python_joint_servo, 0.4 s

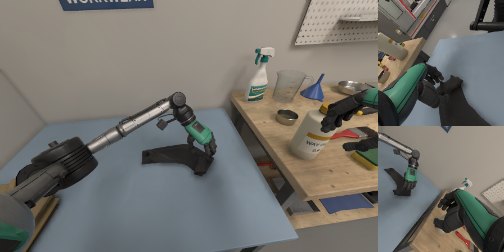R joints 67 96 -40 137 98 -51 12, 411 -213 1112, 21 15 -97, 79 55 26, 30, tips 15 24 124, 21 69 125, 4 69 125, -13 70 122, -28 72 109. L joints 64 32 -57 80 95 -85 -69, 496 81 878, -1 0 -100, 31 95 0, 40, tips 15 -19 124, 21 -74 125, 4 -74 125, -12 -75 122, -28 -77 110. Torso joints 252. Base. Head 14 33. Camera 137 21 1316, 75 20 -63, 24 -97 -3
right.servo_j([1.177, 1.668, -0.700, 2.384, 1.709, -0.885, 0.204])
right.gripper.move(0.030)
right.move_thumb(0.015, 0.024, 0.124)
right.move_index(0.021, 0.069, 0.125)
right.move_middle(0.004, 0.069, 0.125)
right.move_ring(-0.013, 0.070, 0.122)
right.move_little(-0.028, 0.072, 0.109)
left.servo_j([1.111, 0.564, -0.992, 1.404, 1.661, -1.481, -1.209])
left.gripper.move(0.040)
left.move_thumb(0.015, -0.019, 0.124)
left.move_index(0.021, -0.074, 0.125)
left.move_middle(0.004, -0.074, 0.125)
left.move_ring(-0.012, -0.075, 0.122)
left.move_little(-0.028, -0.077, 0.110)
torso.move(0.252)
base.move(0.000, 0.000, 0.000)
head.move(0.244, 0.574)

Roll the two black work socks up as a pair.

right.servo_j([1.177, 1.669, -0.700, 2.384, 1.710, -0.884, 0.203])
right.move_middle(0.004, 0.070, 0.125)
right.move_little(-0.027, 0.073, 0.109)
left.servo_j([1.237, 0.486, -1.163, 1.487, 1.446, -1.528, -0.980])
